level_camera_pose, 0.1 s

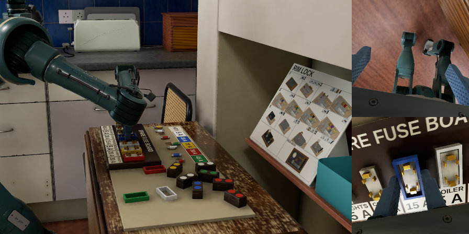R -162 491 1500, 0 100 0, 22 0 -98, 31. L -564 218 1680, 0 100 0, 80 0 -60, 110. Base. Camera 1294, 0 27 96, 100 -1 0
R459623625500600500522500402031 L359555670500600500580500440110 B500500500

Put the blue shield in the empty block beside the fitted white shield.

R459624625500600500522500402029
